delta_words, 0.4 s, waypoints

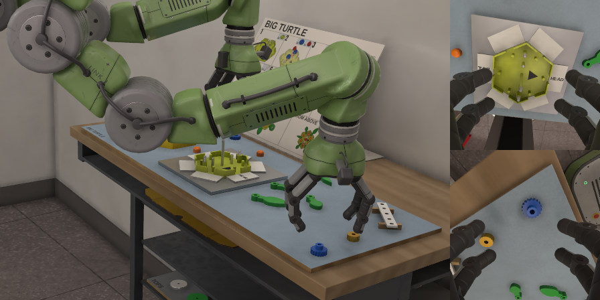R 184 462 1068, -2 99 15, -100 0 -9, 77, tips 18 -51 147, 18 42 144, -18 42 144, -18 -42 144. L 40 394 1419, 0 100 0, 67 0 -74, 78, tips 18 51 147, 18 -43 145, -18 -43 145, -18 43 145. Base. Camera 522, 2 31 95, 100 -5 0

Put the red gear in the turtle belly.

R down 3 near 1 tipaway 0 close 29t500514490i500483486m500483486r500517486 L left 1 away 1 tipaway 0 close 31t500485490i500519485m500519485r500481485 B500500500
